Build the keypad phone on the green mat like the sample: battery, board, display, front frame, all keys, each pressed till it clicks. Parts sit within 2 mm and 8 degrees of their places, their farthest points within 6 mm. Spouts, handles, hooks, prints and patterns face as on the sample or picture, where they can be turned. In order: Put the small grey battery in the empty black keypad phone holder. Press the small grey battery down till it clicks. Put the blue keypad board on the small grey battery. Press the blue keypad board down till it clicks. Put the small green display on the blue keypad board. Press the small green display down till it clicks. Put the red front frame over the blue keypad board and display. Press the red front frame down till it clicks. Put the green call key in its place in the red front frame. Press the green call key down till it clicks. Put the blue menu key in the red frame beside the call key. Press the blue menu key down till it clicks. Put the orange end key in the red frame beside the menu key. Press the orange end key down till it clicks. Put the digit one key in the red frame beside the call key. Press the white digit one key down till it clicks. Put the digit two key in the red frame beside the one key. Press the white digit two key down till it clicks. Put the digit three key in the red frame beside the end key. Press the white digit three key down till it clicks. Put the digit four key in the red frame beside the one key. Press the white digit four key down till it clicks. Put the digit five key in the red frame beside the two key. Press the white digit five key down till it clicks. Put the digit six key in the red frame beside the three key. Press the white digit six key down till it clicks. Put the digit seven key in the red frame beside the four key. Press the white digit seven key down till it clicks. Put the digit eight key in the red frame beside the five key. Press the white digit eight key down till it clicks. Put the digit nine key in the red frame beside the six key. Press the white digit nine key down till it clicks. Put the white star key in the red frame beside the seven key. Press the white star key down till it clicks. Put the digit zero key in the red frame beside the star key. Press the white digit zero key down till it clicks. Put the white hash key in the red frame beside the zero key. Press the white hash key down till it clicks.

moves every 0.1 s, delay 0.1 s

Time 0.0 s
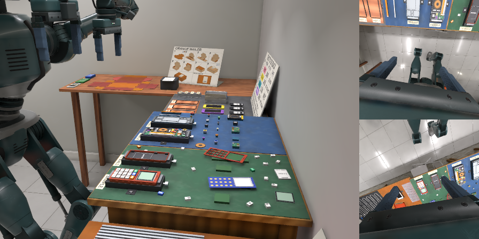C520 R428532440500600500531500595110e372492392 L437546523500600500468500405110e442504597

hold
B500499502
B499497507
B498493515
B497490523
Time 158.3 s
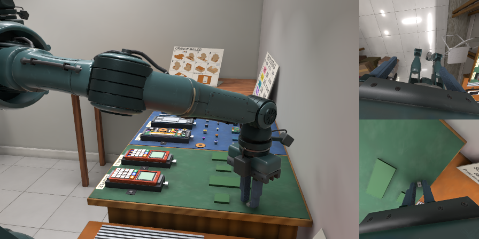C520 R541609400500600500560500420018e479531362 L359546510500600500589500454110e287504527

hold
R500500500500500500490
hold
hold
hold
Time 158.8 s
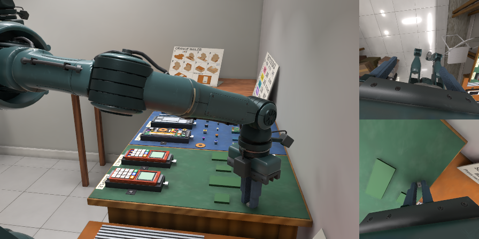C520 R541609400500600500560500420010e479531363 L359546510500600500589500454110e287504527

hold
hold
R499494501
R497486503500499500500
R489478508500497500500
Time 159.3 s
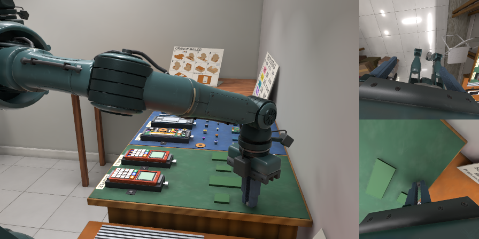C520 R540609400500600500560500420009e479531362 L359546510500600500589500454110e287504527

R480475515500494500500
R469481524500491500500
R460491531500488501500e493501491
R455497535500486501500
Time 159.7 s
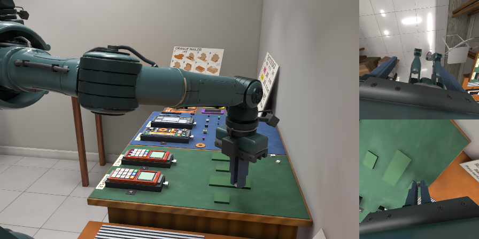C520 R532599407500600500567500426009e475529358 L359546510500600500589500454110e287504527

R453499537500486500500
R452500536500486500500
R452500536500486501500
R452500537500485501500
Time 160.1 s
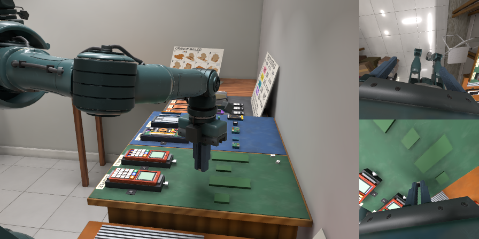C520 R514598420501600500579499439009e474529357 L359546510500600500589500454110e287504527

R452500537501485501500
R452500537501486501500
R453500536500486501500
R453500536500486501500
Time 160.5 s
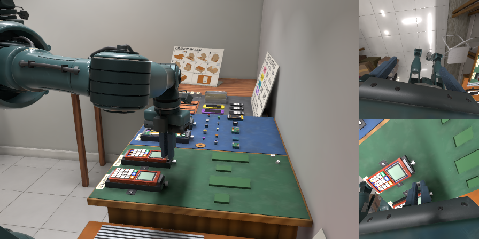C520 R490598438500600500592500461009e480530364 L359546510500600500589500454110e287504527

R455500535500486500500
R461500530500488500500
R471501522501491501500
R482503514501495501500
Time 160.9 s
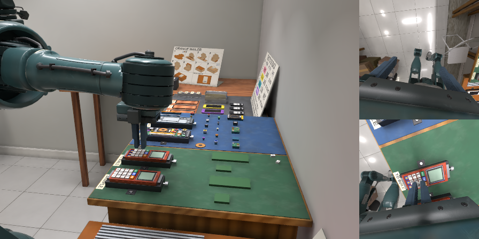C520 R470598453500600500598500480009e488535380 L359546510500600500589500454110e287504527

R490505507500498500500
R496505503500499500500
hold
R501501500
